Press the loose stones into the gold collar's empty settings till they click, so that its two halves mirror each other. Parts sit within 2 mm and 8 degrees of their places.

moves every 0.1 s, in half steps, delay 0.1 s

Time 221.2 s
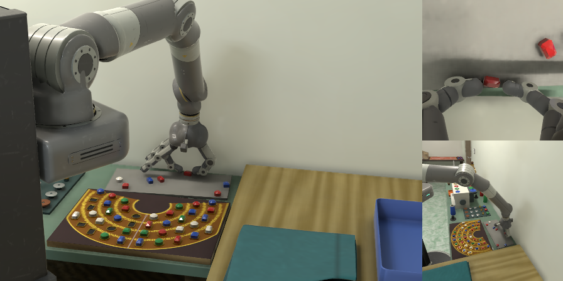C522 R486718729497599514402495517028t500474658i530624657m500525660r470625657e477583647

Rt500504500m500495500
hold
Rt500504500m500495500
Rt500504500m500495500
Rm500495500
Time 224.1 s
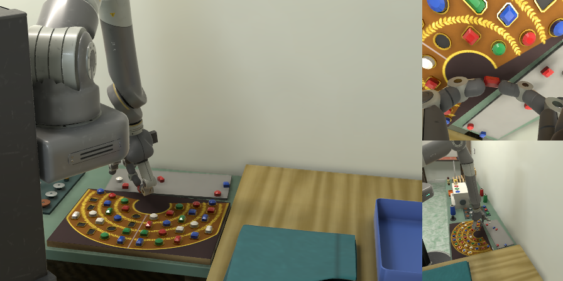C522 R454707678510599512453494588018t500477658i530618662m500519660r470615665e437543648

R442494405498556501500
R444496404498556501500
R445498406500550500500
R443500407499540498500
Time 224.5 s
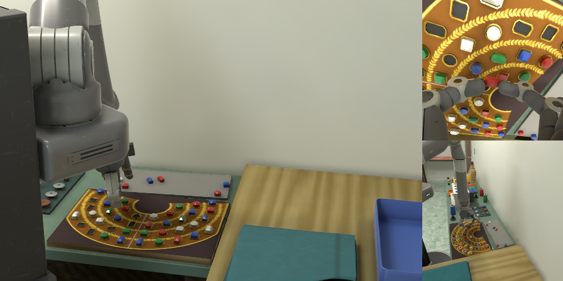C522 R442706657514599506495494600018t500477658i530618662m500519660r470615665e421540646

R449502418497526500500e467500494
R462504433498512501500e483502498
R478504456e489504499
R488502482e494502499
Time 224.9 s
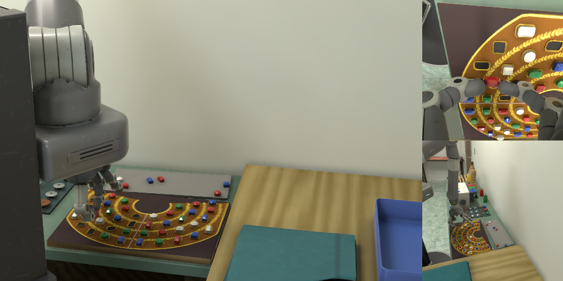C522 R431706639515599503517494598018t500477658i530618662m500519660r470615665e412540644

hold
hold
hold
hold
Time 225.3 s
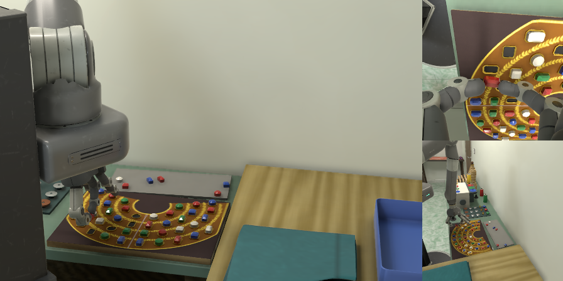C522 R429707637515599503517495598018t500477658i530618662m500519660r470615665e411540644

R502516499500490500500
R502532499500480500500
R502534499500484500500
R500528500
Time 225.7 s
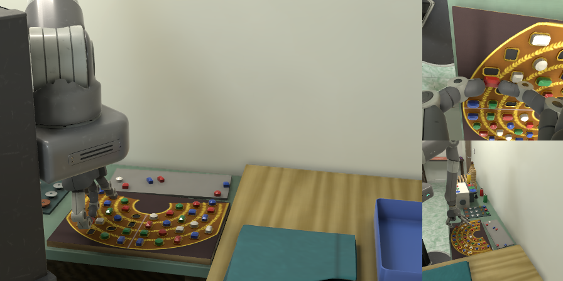C522 R429710637514599504509495599018t500477658i530618662m500519660r470615665e412544646

R499522498
R500516500
hold
Rm500498499
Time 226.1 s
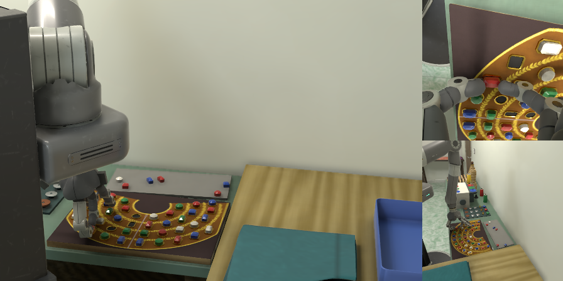C522 R429715637514599504507495600018t500477658i530618662m500518660r470615665e412549649

hold
hold
R502498499m500499500r500503498
R502496499t500499500m500500501r500501500
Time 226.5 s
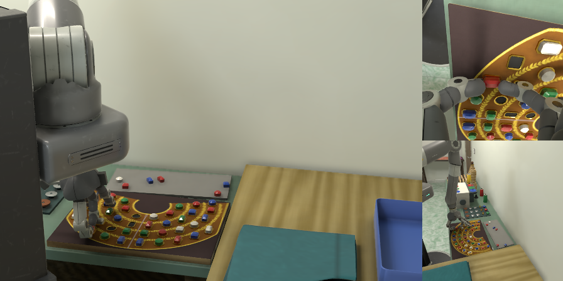C522 R429715637514599504507495600018t500477658i530618662m500518660r470615665e412549649

R500488500t500498500m500502500
R500482503
R501486520507498499500t500499500i500503498m500503500r500504497
R503492536514498499500i500505496r500507494
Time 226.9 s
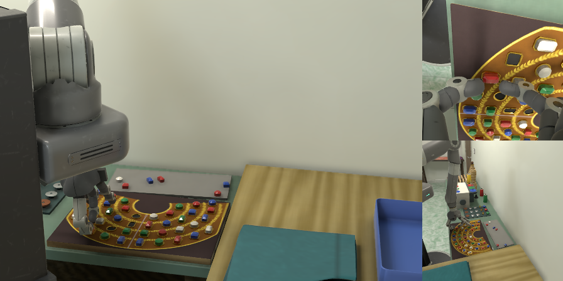C522 R429712639515599506506493600021t500476658i530619662m500520660r470615665e412546647

R501498530513500500500i500505496r500506495
R500506513506500501500m500501500r500505496
R500516503i500503497r500505496
R500526500i500502498r500505496
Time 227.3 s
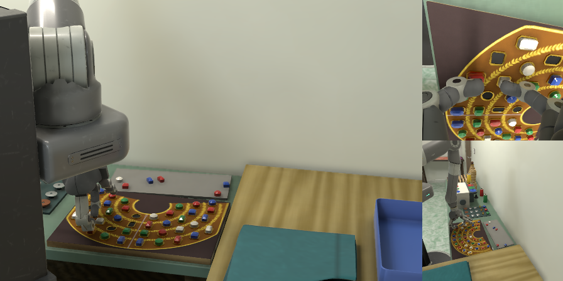C522 R430713643515598512506487599022t500476657i530623658m500521660r470620661e413547648

R500532500
R501538504i500503497r500502498
R499534508i500503497
R499532511t500494509r500501499
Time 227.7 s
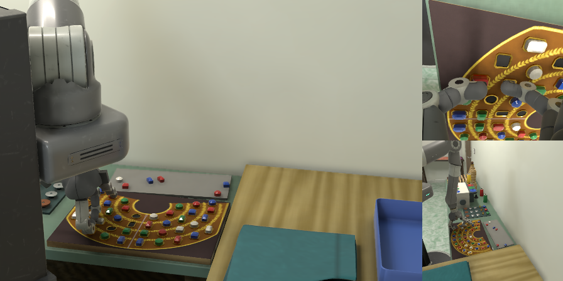C522 R430715641514598510506489599018t500480650i530623659m500522659r470624658e413550649

Rt500493510
Rt500492512
R499528511t500494511i500502498m500498502
R499510511t500495508m500497500r500499501
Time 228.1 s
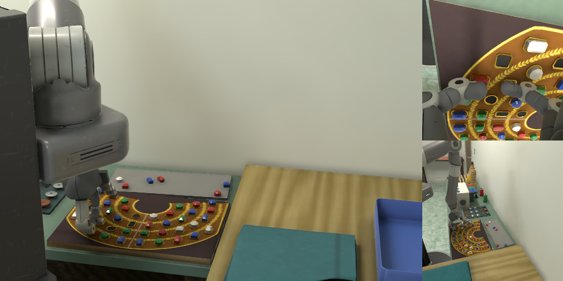C522 R430715641514599510506489599018t500481651i530622659m500522659r470624657e413550649

R503490513t500499505i500499501m500491496r500494505
R522476524t500505501i500495504m500486493r500493506
R545468533t500499502i500504496m500502501r500502498
R566474544500498503500t500498502
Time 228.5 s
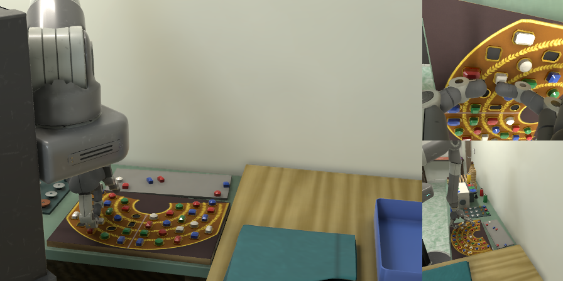C522 R435710646515598511506488599008t500481655i530619662m500512655r470619661e417544647

R582486557498494504500i500506495
R587494564495494504500
R589496562494494505500m500501501
R589496562495492507500
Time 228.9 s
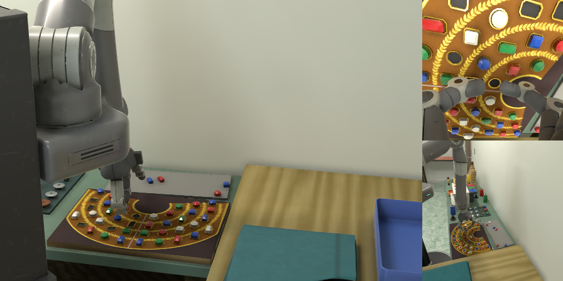C522 R453708659511599509502491600019t500478658i530625657m500520660r470625657e437541647

R589496562497492505500
R587496561497492505500
R586496562495494507500
R589498562495494507500
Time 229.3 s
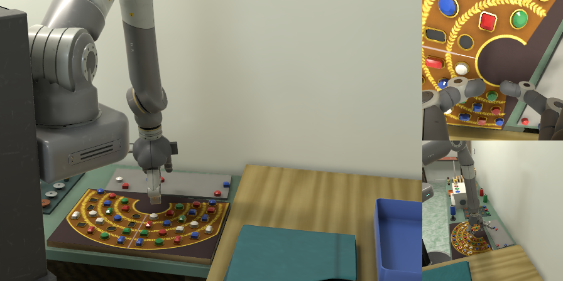C522 R470708670507600506496494600020t500477658i530625657m500520660r470625657e453542645

R589498562497492505500
R586500562495492504500
R586500562495492504500e553542496
R584504560497494505500
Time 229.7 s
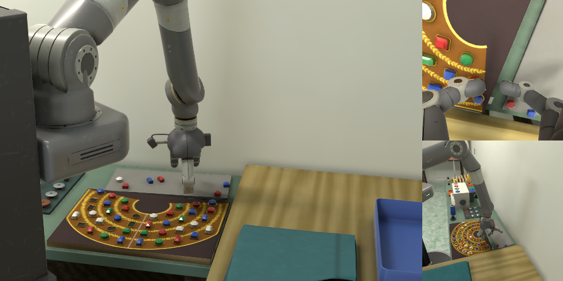C522 R490707684502600502491499600020t500477658i530625657m500520660r470625657e469548642

R582506560498496504500
R567508549
R549508535
R525504518
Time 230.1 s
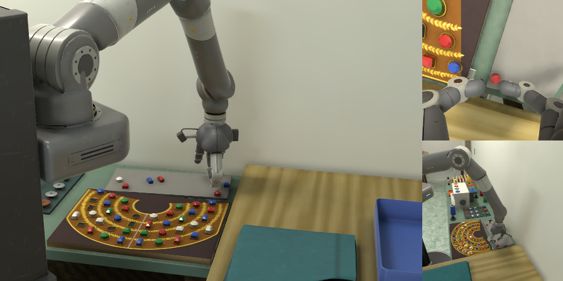C522 R506709695500600500488500599020t500477658i530625657m500520660r470625657e479560642

R508500507
hold
hold
R499512498
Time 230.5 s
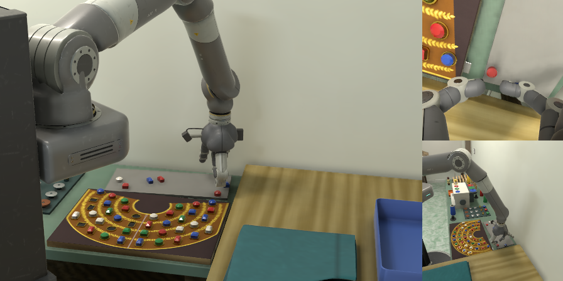C522 R509709696500600500488500599020t500477658i530625657m500520660r470625657e481562642

R499524498
R500530500
R500528503
R500524500
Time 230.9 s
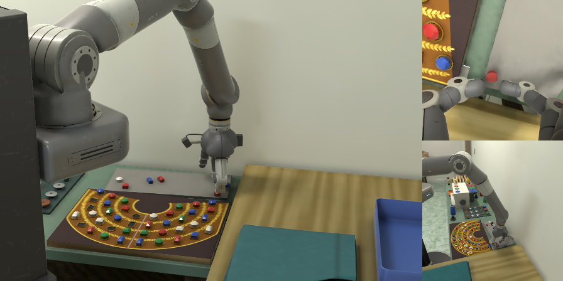C522 R508715696500600500488500599020t500477658i530625657m500520660r470625657e481567643

R500518500
R500514500
R500508500
hold
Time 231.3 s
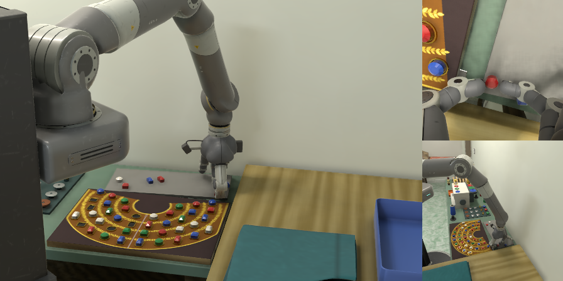C522 R508718696500600500488500599020t500477658i530625657m500520660r470625657e481570643

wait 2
Rt500505500m500496500
R500500500m500495500
Rt500505500m500495500
Rt500504500m500495500
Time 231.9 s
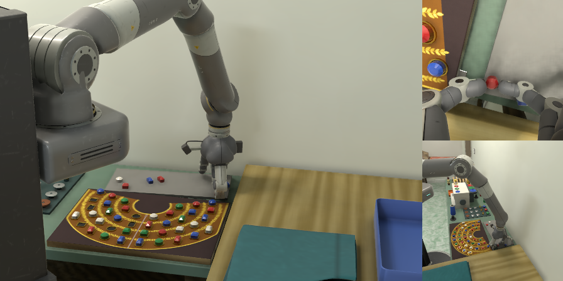C522 R508718696500600500488500599014t500480658i530625657m500518660r470625657e481570643

Rt500499499m500498499r500499501
Rt500499499i500498502r500497503
Ri500497502r500495504
R500498500i500497503m500500499r500495504
